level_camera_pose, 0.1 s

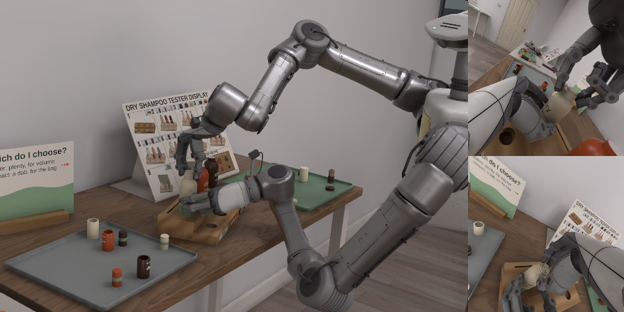R -75 497 1510, 0 100 0, -63 0 78, 32, tips 15 27 134, 26 75 135, 7 75 135, -11 44 71. L -70 571 1504, -84 37 40, 43 0 90, 36, tips 14 -24 134, 26 -77 135, 7 -77 135, -11 -46 60. Base. Camera 1497, 2 28 96, 100 -7 0
R481624627500600500437500578032t500500500i500500500m500500500r500500500 L483643626416537540543500590036t500500500i500500500m500500500r500500500 B500500500

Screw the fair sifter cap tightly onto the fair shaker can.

R481624628500600500437500578016t501507500i500490500m500490500r500500499 L482643626416537540543500590021t499466489i498517495m499516495
